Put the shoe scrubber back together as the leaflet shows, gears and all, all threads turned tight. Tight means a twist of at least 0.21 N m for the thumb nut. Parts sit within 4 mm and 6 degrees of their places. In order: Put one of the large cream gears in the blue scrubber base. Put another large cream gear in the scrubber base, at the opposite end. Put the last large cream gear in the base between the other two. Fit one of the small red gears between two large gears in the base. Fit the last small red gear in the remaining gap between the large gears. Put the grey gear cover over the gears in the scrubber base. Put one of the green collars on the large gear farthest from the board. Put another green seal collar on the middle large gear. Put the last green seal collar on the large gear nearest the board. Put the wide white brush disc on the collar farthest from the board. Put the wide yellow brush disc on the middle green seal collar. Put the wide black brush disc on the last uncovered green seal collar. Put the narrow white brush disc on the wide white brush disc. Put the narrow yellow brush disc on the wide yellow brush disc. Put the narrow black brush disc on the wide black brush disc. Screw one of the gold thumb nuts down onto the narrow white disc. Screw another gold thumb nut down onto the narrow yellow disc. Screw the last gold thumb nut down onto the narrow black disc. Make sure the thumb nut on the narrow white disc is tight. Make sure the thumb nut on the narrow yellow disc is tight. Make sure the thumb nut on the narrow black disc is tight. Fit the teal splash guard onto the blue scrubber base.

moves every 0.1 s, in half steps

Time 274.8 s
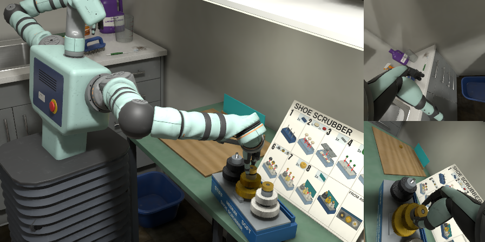C527 R558673516500600500549500587016t513520604i513561605m505537562e480616479 L413630731500600500480500402081t513510603i518411604m503410605e338607694

Rt500503500
R498496500500502500500t500503500
R498496500500516498500t500503500
R498498500500532498500i500496500
R498498502500540500500t501513497i502486497m500500498
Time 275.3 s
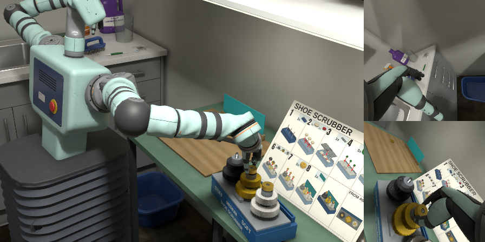C527 R558673516500600500562500578015t513522604i513561605m505537563e477614478 L413630731500600500480500402081t513510603i518411604m503410605e338607694

R498496502500542500500t502522492i503477493m500500497
R498496502500540500500t503525490i503476491
R498496502500540500500t505526490i502475491m500500497e489472506
R498496500500542500500t507526490m500500497
R500496498500542498500t509526490i504476492
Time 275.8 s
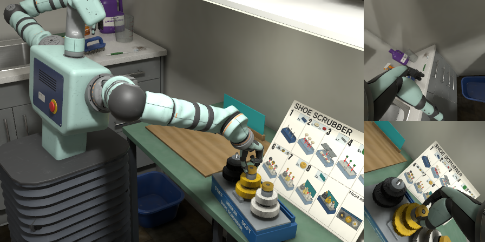C527 R558673517500600500588500548013t508522604i512558605m505537558e474606480 L413631731500600500480500402081t513510603i518411604m503410605e338607694

R500496498500542498500m500500497
R500496498500542500500e507462516
R500496500500542500500
R500496500500542500500t512526490m500500498
R500496500500528500500
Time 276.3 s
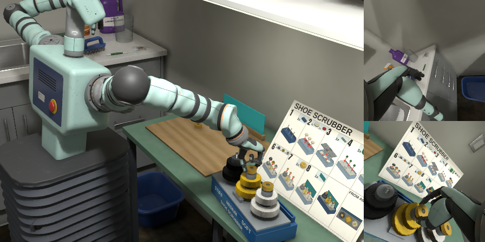C527 R558673517500600500599500515011t507523603i519557605m505537555e476596484 L413631731500600500480500402081t513510603i518411604m503410605e338606694

Rt514527490m500500498
hold
hold
Rt504514495i498486495
Rt499501500i500498500
R499496496500502500500t498499500i500501500m500500501
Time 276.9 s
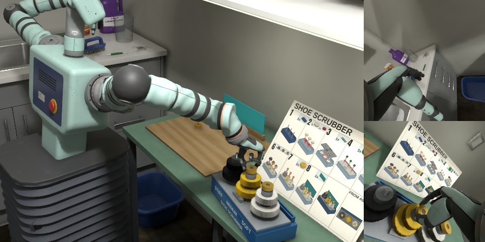C527 R558673517500600500599500511011t514523604i518556605m505537553e476596484 L413631731500600500480500402081t513510603i518411604m503410605e338606694

R499498494500496500500t499499500i501501500
R498498491500468502500t499499500i500502500e493512493
R498498489500440502500t500498500i500502500e488540479
R500498490500426500500t500491500i499506500m500500503e492566470
R501498496502418500500t500490500i497508500m500500505e505576475
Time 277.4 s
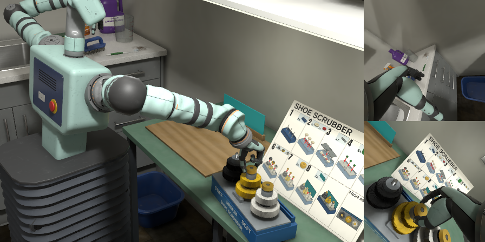C527 R558673516500600499588501547017t513519604i519562606m505537555e474604480 L413631731500600500480500402081t513510603i518411604m503410605e338606694

R500498500502414500500t500493500i494508499m500500505
R500498502502416498500t500498500i496504500m500500505
R500496502502444498500i497499500
R498494502502478500500i498497500
Rm500500501
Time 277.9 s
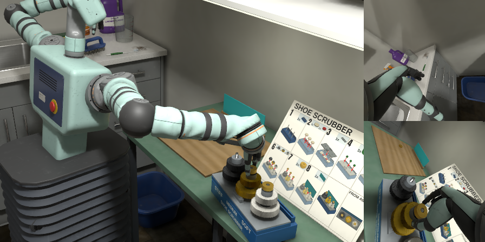C527 R559673516500600500548500588026t513513604i514567605m505537561e480615479 L414631731500600500480500402081t513510603i518411604m503410605e338607694

Rm500500501
Rt500501500i500499500
R498498500500502500500t500505500i500495500
R498498502
R498498502498502500500i500495500
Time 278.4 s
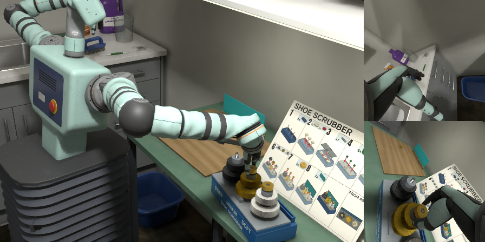C527 R558673516500600500549500587020t513516604i513562605m505537562e480615479 L413631731500600500480500402081t513510603i518411604m503410605e338607694

Rt500504500i500495500
R496496499500500500500i500495500
Rt500503500i500501500
Rt500504500i500501500
R498496498500502500500
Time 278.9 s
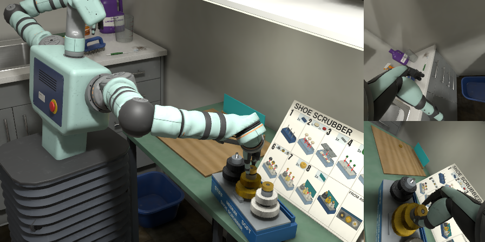C527 R558673516500600500549500587016t513521604i513562606m505537562e480615479 L413630731500600500480500402081t513510603i518411604m503410605e338607694

R498496500500514500500t500506499i501489498m500500499
R498498502500530500500t500512497i502481496m500500497
R498498502500538500500t501510497i502484496
R498496500500542500500t502513496i502485496m500500497
R498496500500542500500t503516495i502483495m500500497e485476503
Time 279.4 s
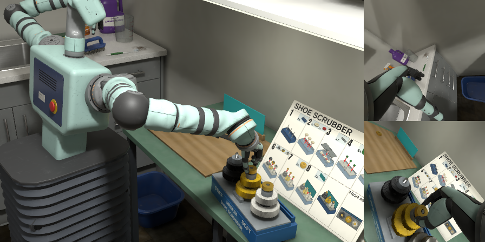C527 R558673517499600499574501567013t510521604i514558605m505537559e476610479 L413631731500600500480500402081t513510603i518411604m503410605e338607694

R498498500500542498500t505519494i502481494
R498496498500542498500t506522493i502479493m500500497
R498496498500542500500t509524492i503477492
R498498500500542500500t510525491i503475490m500500498
R498496500500542500500m500500498e507462518
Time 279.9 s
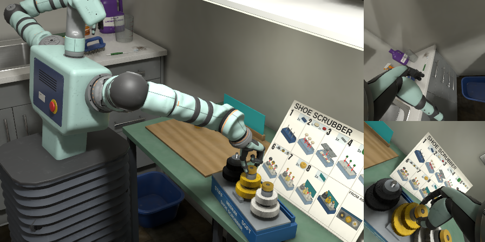C527 R559673517500600500594500534011t506523603i519556605m505537555e475600482 L413630731500600500480500402081t513510603i518411604m503410605e338607694

R498496500500542500500t513525491m500500498
R498496502500540500500
R497496504500528500500t516524491i496476490m500501498
hold
R498496500t519525491
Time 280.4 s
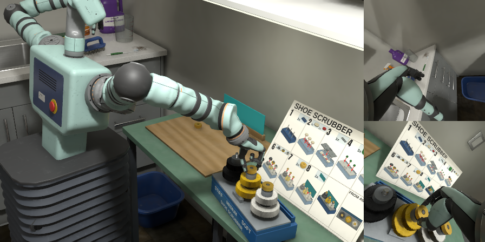C527 R559673517500600500599500511013t504521603i512557605m505538553e477595485 L413631731500600500480500402081t513510603i518411604m503410605e338607694

Rt520526490i503478492
Rt517524492i503481494
R497496495500504500500t507510498i501492498
Rt498500500i499500500
Rt498499500i499500500
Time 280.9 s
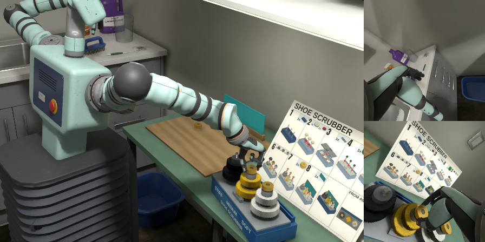C527 R559673517500600500599500511015t505521604i513558605m505538552e477595485 L413630731500600500480500402081t513510603i518411604m503410605e338607694

Rt499498500i499501500
Rt500498499i499501499
Rt500495499i499503499m500500501
Rt504491500i499508499m500499504
R498496500t506493501i500509500m500500505
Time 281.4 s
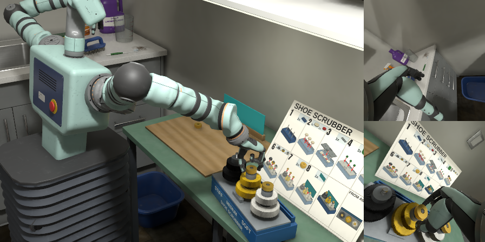C527 R559673517500600500600500510024t506514603i512565605m505537555e477595485 L413630731500600500480500402081t513510603i518411604m503410605e338607694

R497480505t507496501i501506500m500500505
R495460513t505499501i501500501m500500505
R489458543500496500500m500500504
R480464580500492500500m500499504e508500502
R475478603500490500500i500499500e528506504
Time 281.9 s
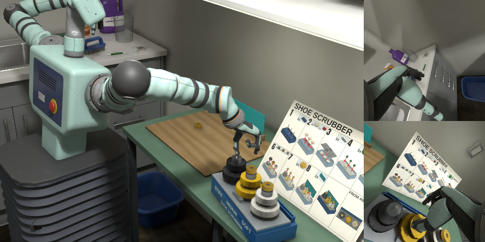C527 R556665530500600500599500513028t512511604i513567606m505537561e476594486 L413631731500600500480500402081t513510603i518411604m503410605e338607694

R473494613500488500500e547508508
R472506617502488500500e565516513
R472514617502490500500e580526519
R472518615502490500500
R473522613502488500500
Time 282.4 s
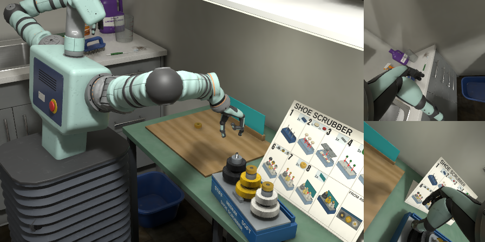C527 R548668562500600499597501524027t512511604i513567606m505536562e495599490 L413631731500600500480500402081t513510603i518411604m503410605e338606694

R473526613502486500500
R473528613500488500500
R473528613500488498500
R473530613502488498500
R471532612502488500500e577566600
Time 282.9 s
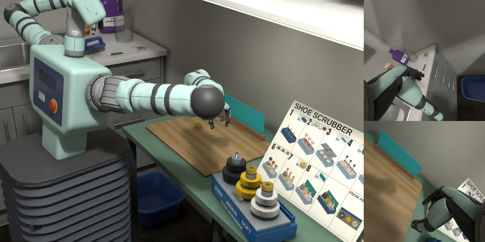C527 R541677594500600499594501535027t512511604i513567606m505536562e523618509 L413631731500600500480500402081t513510603i518411604m503410605e338606694

R471532612500488500500e565558611
R473532611500488498500
R473532611502488498500
R473530613502488500500
R473532611502488500500
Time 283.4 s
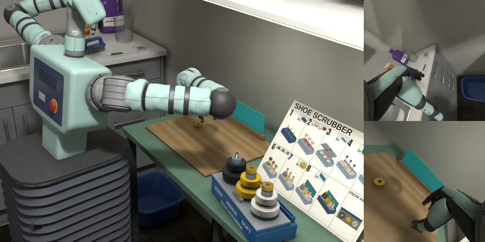C527 R534687626499600499589501545027t512511604i513567606m505536562e536633541 L413631731500600500480500402081t513510603i518411604m503410605e337606694

R473532609502488500500
R473532609502488498500
R475532603502490498500
R477532593502490500500
R484532566502492500500
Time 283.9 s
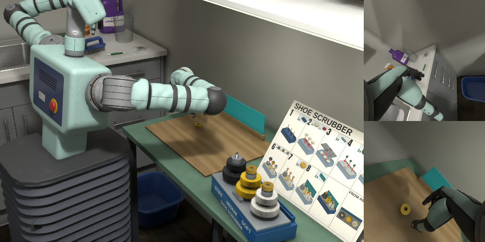C527 R527696655499600499585501553027t512511604i513567606m505536562e532644570 L413631732500600500480500402081t513510603i518411604m503410605e337606694

R493530535502496498500
R500522512
R502510500
R501502496
hold
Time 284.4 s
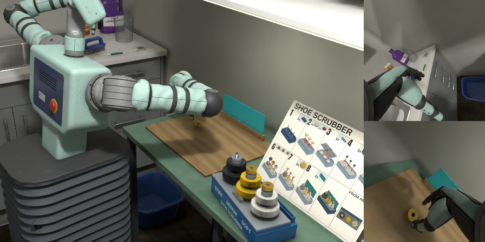C527 R526701658500600500584500554027t512511604i513567606m505536562e530647574 L413631731500600500480500402081t513510603i518411604m503410605e337606694

hold
hold
hold
R501498494
hold
R501498494
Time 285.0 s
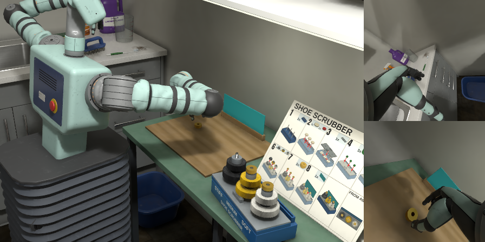C527 R527701658500600500584500554027t512511604i513567606m505536562e530648574 L413631731500600500480500402081t513510603i518411604m503410605e337606694

hold
hold
R500516500500498500500
R500534500
R500536498
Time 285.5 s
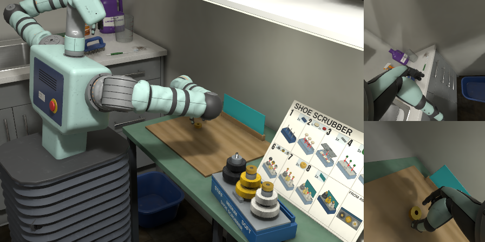C527 R527706658500600499583500555027t512511604i513567606m505536562e530650574 L413631731500600500480500402081t513510603i518411604m503410605e337606694

R500530498
R498520498
hold
R499500496
hold
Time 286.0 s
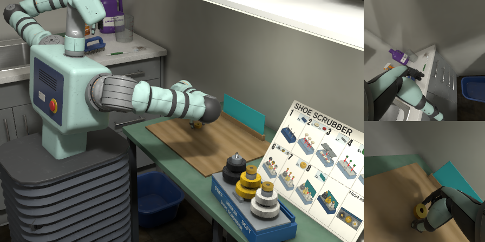C527 R527710658500600500583500555027t512511604i513567606m505536562e529653574 L413631731500600500480500402081t513510603i518411604m503410605e337606694

hold
R500496498
hold
hold
hold
R498496500
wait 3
Rt501505500i500495500
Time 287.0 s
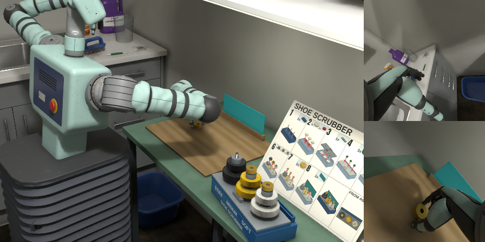C527 R527710658500600500583500555027t512512604i513567606m505536562e529653574 L413631731500600500480500402081t513510603i518411604m503410605e337606694

hold
Ri500495500
Rt500504500i500494500
Rt500504500i500494500
Rt500504500i500494500
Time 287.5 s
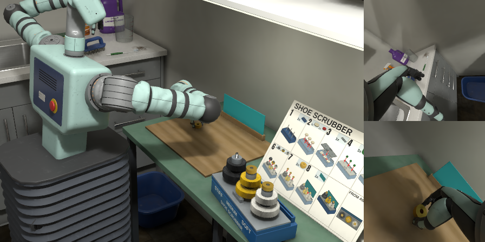C527 R527710658500600500583500555017t513518605i513559606m505536562e529653574 L413631731500600500480500402081t513510603i518411604m503410605e337606694

Rt500504500i500499500
Rt501506499i501492498
Rt501514496i502484495m500500498
R501494496t502520494i503478492m500500497
R501476494i503480493e507482497
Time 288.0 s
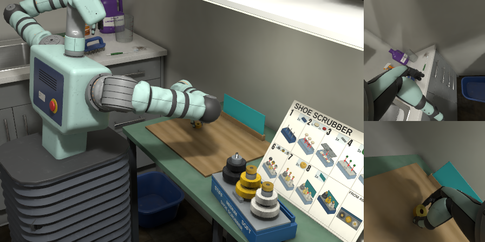C527 R527709658500600500583500555014t513519604i513557605m505536560e529653574 L413631731500600500480500402081t513510603i518411604m503410605e337606694

R501452486t501520494i503480493m500500497e512468490
R506432460m500500497e521460466
R512422433e527452438
R516424413e527448420
R520430402m500500497
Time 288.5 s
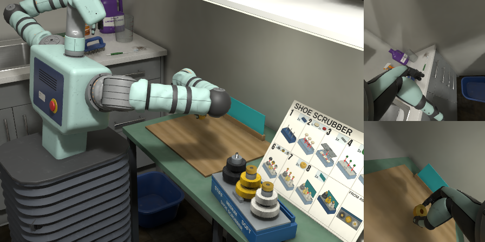C527 R530691642500600501583499555014t513520604i513557605m505536557e535641561 L413631731500600500480500402081t513510603i518411604m503410605e337606694

R521434396
R519432396
R519434396
R520438394m500501498
R521444390
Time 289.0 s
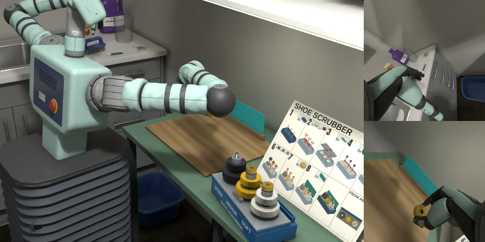C527 R536674614500600501583499555014t513520604i513557605m505537553e534626530 L413631731500600500480500402081t513510603i518411604m503410605e337607694

R521448388
R523454386
R522462384
R522468382
R523474380
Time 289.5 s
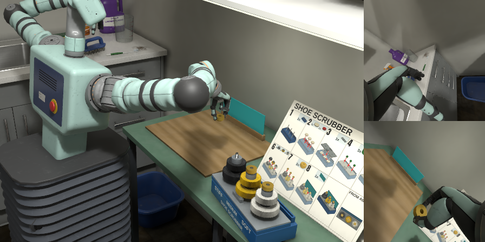C527 R542664582500600500583500555014t513520604i512557605m505537553e512608499 L413630731500600500480500402081t513510603i518411604m503410605e337607694

R523484380
R523490380e391452453
R523494380e401468465
R523496380e415480474
R523500388e434492482
